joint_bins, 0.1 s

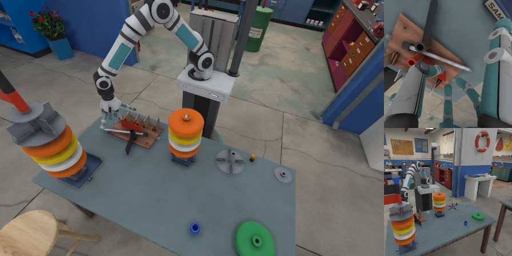R joints 40 37 102 0 42 66, 471 -347 158, -1 0 -100, -27 -96 0, 36, tips 0 -26 146, 111 -36 131, 15 21 147, -15 21 146, -112 -36 130. Torso joints 602. Base. Camera 1009 274 913, -65 -19 -74, -37 93 8

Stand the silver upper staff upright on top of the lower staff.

130 132 123 128 128 140 59 128 128 128 128 128 128 128 128 128 128 128 128 128 128 128 128 128 128 128
